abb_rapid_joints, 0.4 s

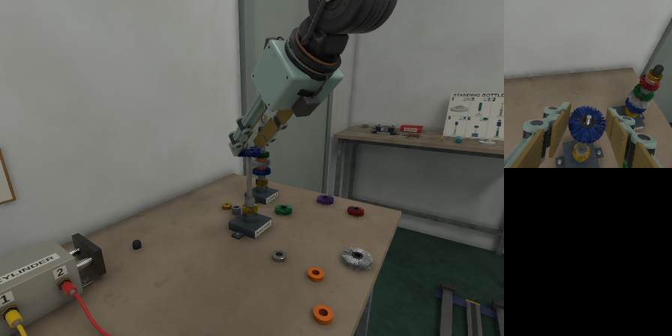R joints 44 31 139 150 37 7, 621 -432 223, 69 -25 -68, -34 -94 0, 56. Torso joints 164. Camera 266 49 351, 56 -77 -30, -81 -58 -2
MoveAbsJ [44.2,30.6,138.7,150.2,37.3,7.0], vmax, fine, tool0;
g_MoveTo 55.6;
Set_torso [163.7];

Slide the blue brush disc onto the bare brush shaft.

MoveAbsJ [44.2,38.0,139.6,154.7,44.6,1.1], vmax, fine, tool0;
g_MoveTo 45.9;
